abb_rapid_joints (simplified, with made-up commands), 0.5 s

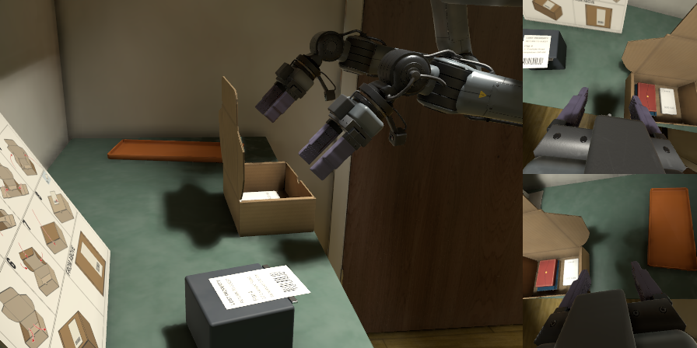R joints -22 -1 -6 127 7 -62 -7, 441 -207 968, 68 5 -73, 7 -100 0, 76. L joints -16 18 -26 126 28 -63 1, 437 186 968, 69 -2 -73, -3 -100 -1, 77. Torso joints 538. Base. Camera 691 1007 1242, -18 -93 -33, -98 19 2
T_ROB_R: MoveAbsJ [-21.8,-0.7,-6.0,127.2,6.6,-62.0,-7.0], v10, fine, tool0;
T_ROB_R: g_MoveTo 75.8;
T_ROB_L: MoveAbsJ [-15.9,18.0,-25.6,126.4,28.1,-63.1,1.0], v10, fine, tool0;
T_ROB_L: g_MoveTo 76.5;
Set_torso [538.1];
Set_base [0.0,0.0,0.0];

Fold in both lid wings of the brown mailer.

T_ROB_R: MoveAbsJ [-22.2,5.1,-3.1,123.8,-7.7,-45.7,6.3], v80, fine, tool0;
T_ROB_L: MoveAbsJ [-13.6,24.2,-27.1,122.7,16.4,-48.3,13.9], v100, fine, tool0;
